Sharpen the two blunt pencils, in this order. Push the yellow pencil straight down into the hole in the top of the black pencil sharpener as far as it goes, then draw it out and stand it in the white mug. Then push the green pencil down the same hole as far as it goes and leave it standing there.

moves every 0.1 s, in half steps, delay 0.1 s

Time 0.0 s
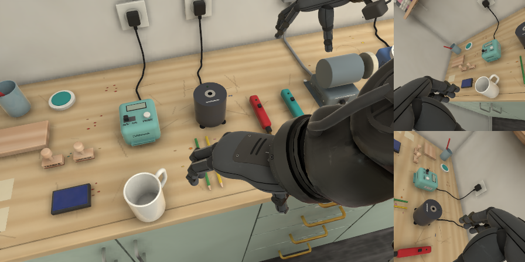C552 R548589375500600500416500554081t513490603i518589604m503590605r489590602e622495332 L509578293500600500584500446081t513510603i518411604m503411605r489410602e559489222

hold
R500504500 L500504500
R500518500e500518500 L500518500e500518500
R500536500e500536500 L500534500e500536500
R502548499e497544500 L502548499e500544503
R502548499e496542501 L500548500e498542504
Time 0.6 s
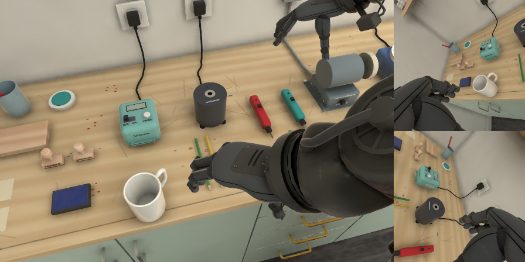C552 R548595376500600500416500554081t513490603i518589604m503590605r489590602e621499332 L509584293500600500584500446081t513510603i518411604m503411605r489410602e559493222

R500544500e497542500 L500544500e498540504
R500540500e500540500 L500540500e500540500
R500534500e504538499 L502534499e502540496
R502520499e509532498 L502522499e504534492
hold
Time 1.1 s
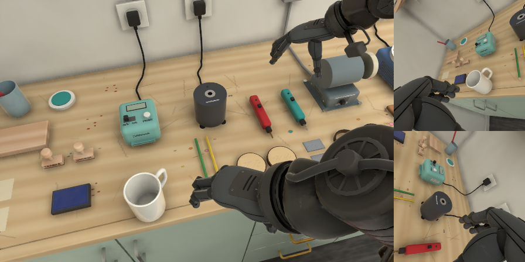C552 R548606376500600500416500554081t513490603i518589604m503590605r489590602e621510332 L509595293500600500584500446081t513510603i518411604m503411605r489410602e559504222

hold
hold
hold
R500502500 L500500500
hold
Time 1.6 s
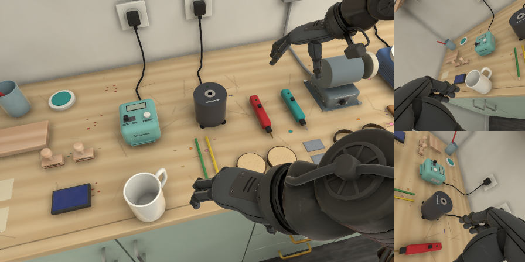C552 R548606375500600500416500554081t513490603i518589604m503590605r489590602e622512332 L509596293500600500584500446081t513510603i518411604m503411605r489410602e559506222

Ri498500500m500490501r500495501
Ri497500500m500463490r500472498
Ri496500500m501451469r501448478
Ri497500500m502463462r502453460
Rm502483471r501474458
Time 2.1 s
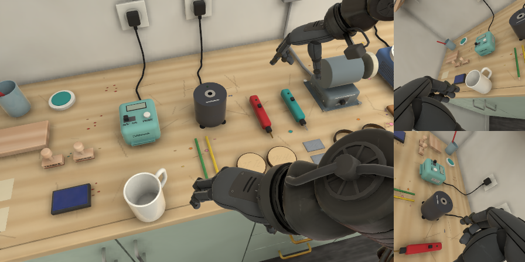C552 R548606375500600500416500554065t513490603i514589604m504545586r491548592e622512332 L509596293500600500584500446081t513510603i518411604m503411605r489410602e559506222

Ri499500500r501493477
Rm500498494r501499492
Rm500500496r500500496
R493504498500496500500t500508501i500492501m500500497
R479514493500490500500t500511497i500489497
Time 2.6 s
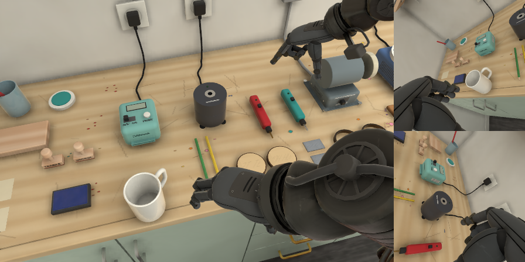C552 R548606375500600500416500554060t513490603i513589604m505537563r492533557e622512332 L509596293500600500584500446081t513510603i518411604m503411605r489410602e559506222

R461526490500482500500t500512494i500488493
R443538486500472500500t500512488i500488487
R434548484500468500500t500512489i500490490
R428550483500466500500t501512492i501490494
R427550481500464500500t501510496i501490498
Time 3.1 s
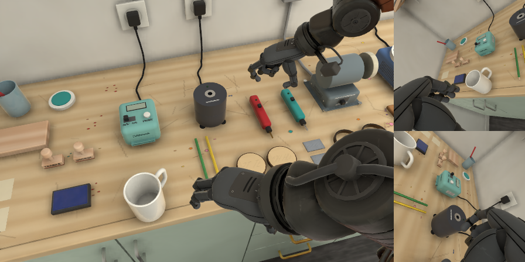C552 R532617371501600500405501530027t513512592i513566592m505537563r491533556e613524344 L509596293500600500584500446081t513510603i518411604m503411605r489410602e559506222

R427550481500464503500t501511499i501488500
R428550483500464503500t500504500i500499499r500500499
R430550482500464500500t500506498i501495497m500500498r500500498
R430550482500466500500t500502500i500496500m500500499r500501500
R431548480501466502500t500501500i500495500
